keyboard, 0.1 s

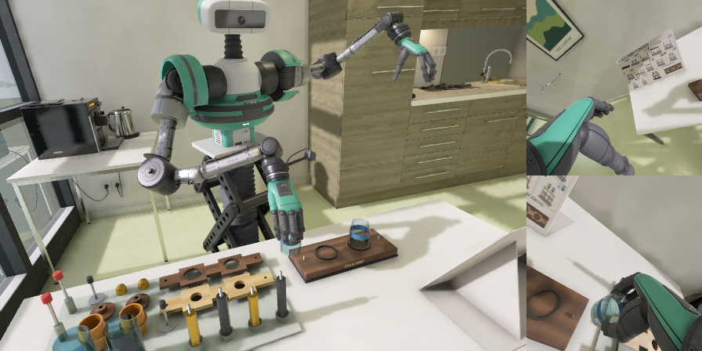R 50 426 642, 0 100 1, 25 1 -97, 47, tips 15 16 124, 21 77 125, 4 78 126, -12 71 122, -28 73 109. L 521 104 1096, 0 100 0, -61 -1 79, 96, tips 15 12 123, 21 -106 124, 4 -106 125, -13 -107 122, -28 -104 102. Base. Camera 1309, -2 38 92, 100 5 0

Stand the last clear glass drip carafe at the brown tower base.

R> d19 f3 w11 q1 x15
